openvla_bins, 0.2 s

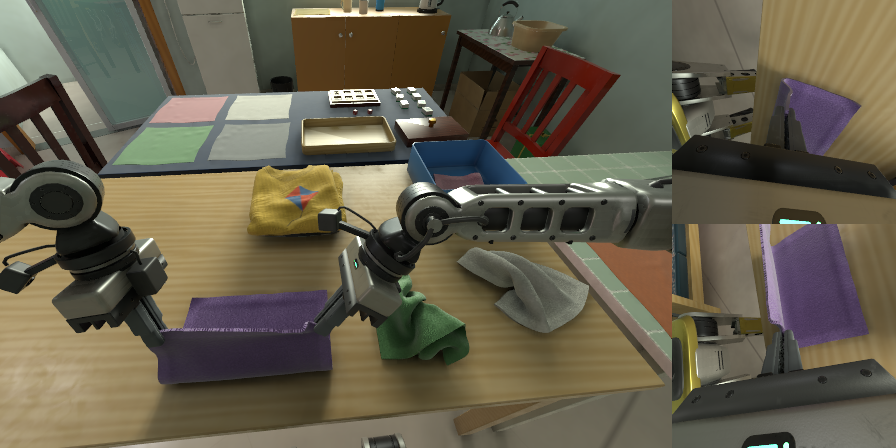R -17 141 383, -58 74 34, -8 -47 88, 3. L -248 151 369, 13 87 47, -8 -46 88, 3. Base. Head -6 46. Camera 1234, 0 -70 -72

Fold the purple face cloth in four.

128 129 137 120 131 124 0 128 129 137 120 128 128 0 128 128 128 128 128
